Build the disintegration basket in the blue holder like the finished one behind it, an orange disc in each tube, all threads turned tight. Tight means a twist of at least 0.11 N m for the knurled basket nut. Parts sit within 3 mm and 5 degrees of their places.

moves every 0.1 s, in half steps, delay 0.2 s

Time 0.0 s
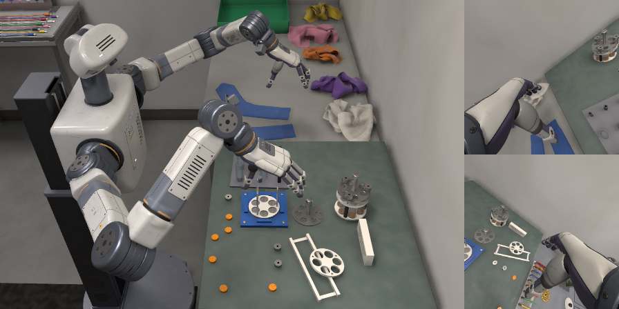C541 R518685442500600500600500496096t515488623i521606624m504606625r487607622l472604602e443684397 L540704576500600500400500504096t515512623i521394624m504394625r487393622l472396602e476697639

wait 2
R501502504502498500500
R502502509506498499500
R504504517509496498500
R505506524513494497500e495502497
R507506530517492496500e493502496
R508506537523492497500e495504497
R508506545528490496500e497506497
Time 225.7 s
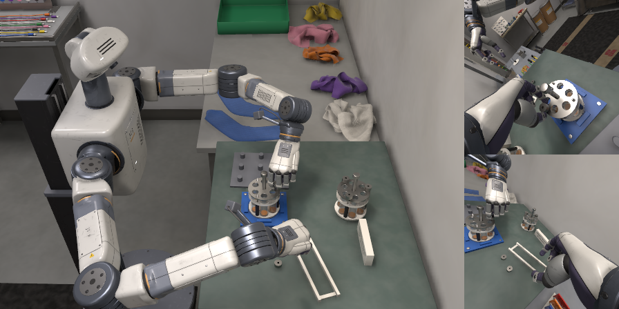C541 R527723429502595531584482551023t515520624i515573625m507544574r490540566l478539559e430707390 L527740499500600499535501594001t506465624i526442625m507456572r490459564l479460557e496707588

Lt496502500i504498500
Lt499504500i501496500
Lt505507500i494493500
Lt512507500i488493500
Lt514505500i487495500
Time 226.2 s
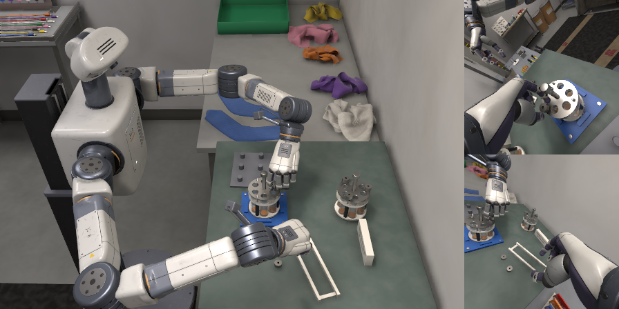C541 R527723429502595531584482551023t515520624i515573625m507544574r490540566l478539559e430707390 L527740499500600499535501594004t501467624i529440625m507456572r490459564l479460557e496707588

Lt510501499i491500499
Lt505495499i497506499
Lt502490498i501510498
Lt501489498i502511498
Lt498491498
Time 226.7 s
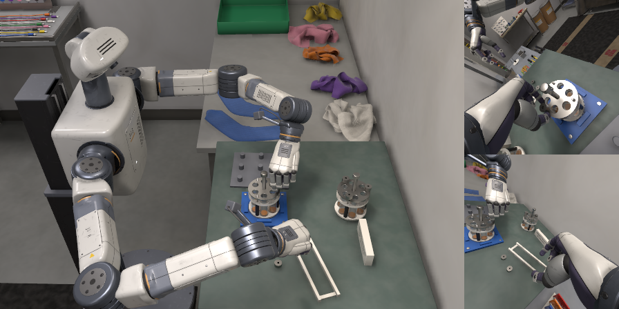C541 R527723429502595531584482551023t515520624i515573625m507544574r490540566l478539559e430707390 L527740499500600499535501594010t516471624i515435625m507456572r490459564l479460557e496707588

Lt497491498
Lt496491498i503510498
Lt496490498i504510498
Lt497489498i505510497
Lt497488498i504511497
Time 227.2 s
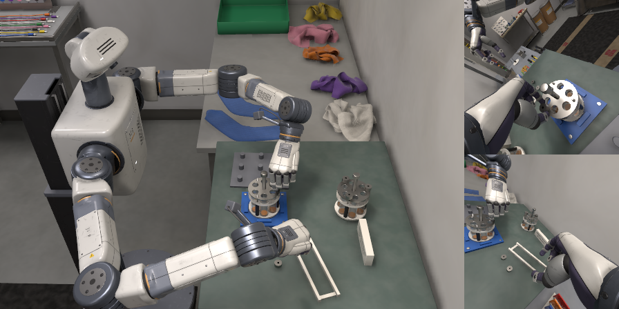C541 R527723429502595531584482551023t515520624i515573625m507544574r490540566l478539559e430707390 L527740499500600499535501594007t514468624i517438625m507456572r490459564l479460557e496707588

Lt498488498i503511497
Lt499488498i501511497
hold
Lt496500500i503500500
Lt496502500i505498500
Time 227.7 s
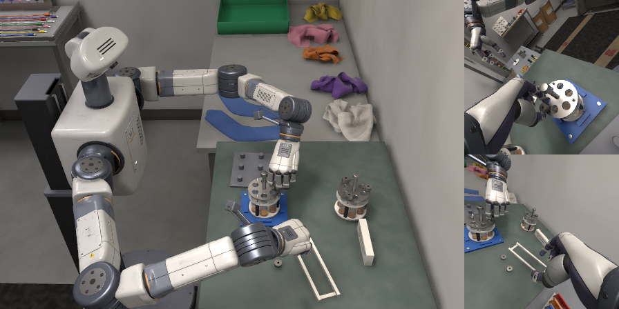C541 R527723429502595531584482551023t515520624i515573625m507544574r490540566l478539559e430707390 L527740499500600499535501594000t505464624i525442625m507456572r490459564l479460557e496707588

Lt497504500i503496500
Lt503506500i498494500
Lt510508500i491493500
Lt514507500i486494500
Lt512503500i489498500
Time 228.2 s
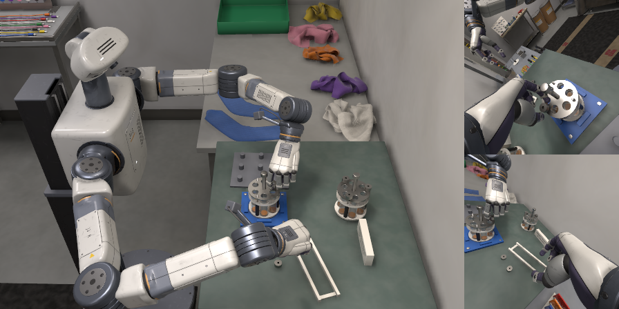C541 R527723429502595531584482551023t515520624i515573625m507544574r490540566l478539559e430707390 L527740499500600499535501594005t501467624i529439625m507456572r490459564l479460557e496707588

Lt507497499i495503499
Lt503491499i500509499
Lt501488498i501511498
Lt498491498i501510498
Lt497492498
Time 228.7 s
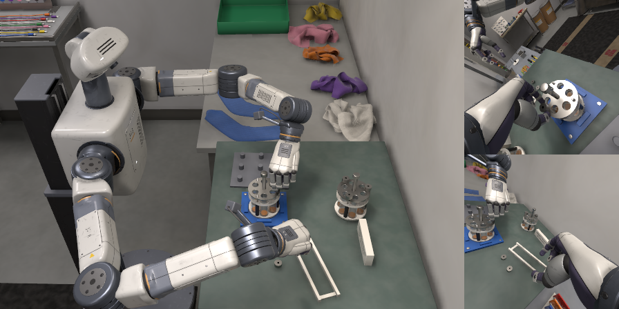C541 R527723429502595531584482551023t515520624i515573625m507544574r490540566l478539559e430707390 L527740499500600499535501594008t517469624i516437625m507456572r490459564l479460557e496707588

Lt497492498i503509498
Lt496491498i504509498
Lt496490498i505510498
Lt496489498i504510497
Lt497488498i503511497
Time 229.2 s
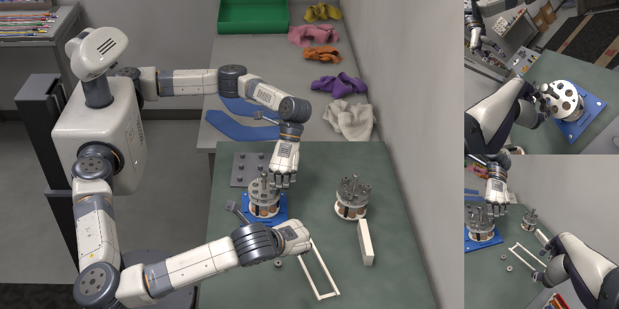C541 R527723429502595531584482551023t515520624i515573625m507544574r490540566l478539559e430707390 L527740499500600499535501594006t513468624i519439626m507456572r490459564l479460557e496707588

Lt498488498i502511497
Lt500488498
Lt496498500i503502500
Lt495500500i504499500
Lt496502500i504498500
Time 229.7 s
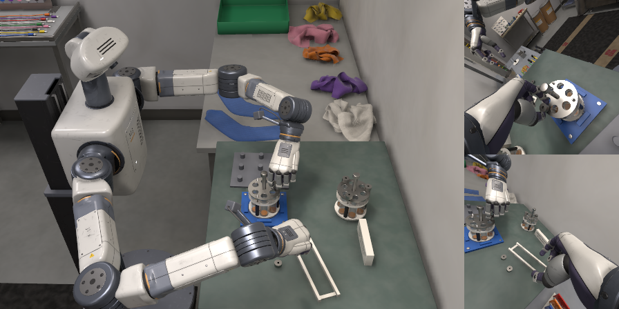C541 R527723429502595531584482551023t515520624i515573625m507544574r490540566l478539559e430707390 L527740499500600499535501594000t505464624i526443625m507456572r490459564l479460557e496707588

L500502500t501504500i500495500
Lt507507500i493493500
Lt513507500i487493500
Lt513505500i487495500
Lt509500499i493501499
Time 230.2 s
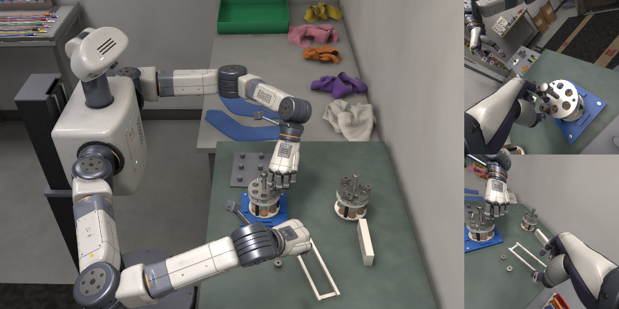C541 R527723429502595531584482551023t515520624i515573625m507544574r490540566l478539559e430707390 L527741499500600499535501594008t505469624i525436625m507456572r490459564l479460557e496707588

Lt504494499i498507499
Lt501489498i501511498
Lt498490498i501510498
hold
Lt498491498i502509498
